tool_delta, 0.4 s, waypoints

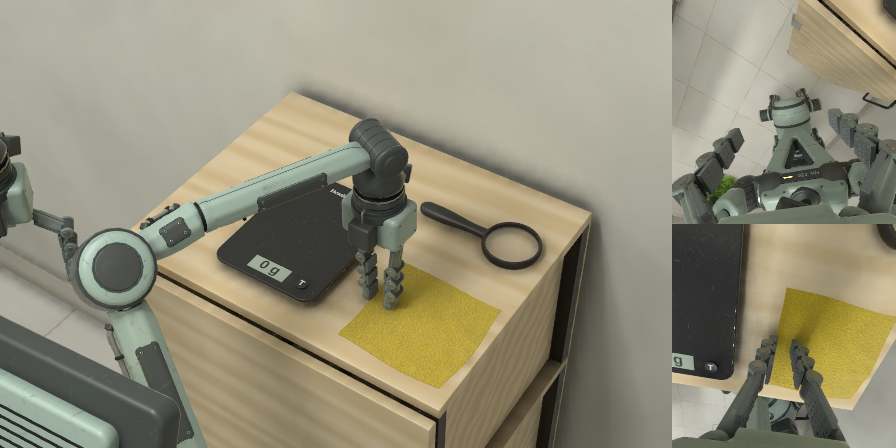R 21 1091 1018, 0 100 0, 81 0 -58, 20. L -408 948 910, 0 100 0, 99 0 17, 116. Camera 1112, -2 69 72, 100 4 0

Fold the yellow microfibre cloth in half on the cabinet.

R500500504500499500486 L501501500
